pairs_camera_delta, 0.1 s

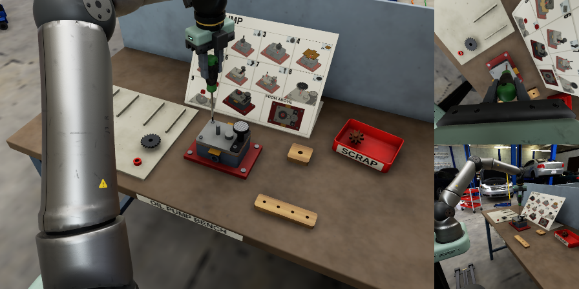R -14 -186 894, 1 71 70, 77 -45 45, 33. Camera 741, -1 -71 -70

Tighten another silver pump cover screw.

position x=+0 y=-8 z=-9 rotation rx=-0.4 ry=-18.4 rz=-18.5 grip=-32
